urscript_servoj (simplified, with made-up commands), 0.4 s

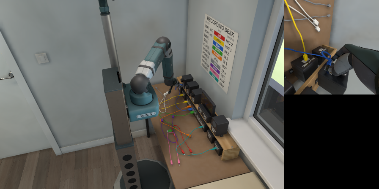R joints -50 65 106 -49 -72, 465 436 144, 81 6 -59, -16 98 -11, 4, tips 19 35 123, 15 63 125, 7 45 63. Torso joints 772. Base. Camera -77 -1004 1219, 11 79 -60, 98 -20 -9
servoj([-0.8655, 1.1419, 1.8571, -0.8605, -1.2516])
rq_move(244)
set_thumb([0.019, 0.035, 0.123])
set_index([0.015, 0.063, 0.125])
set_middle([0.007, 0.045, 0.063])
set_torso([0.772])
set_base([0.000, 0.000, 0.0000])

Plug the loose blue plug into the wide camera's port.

servoj([-0.8511, 1.1588, 1.8333, -0.8561, -1.4344])
rq_move(255)
set_thumb([0.018, 0.059, 0.113])
set_index([0.020, 0.035, 0.113])
set_base([0.000, 0.000, 0.0001])
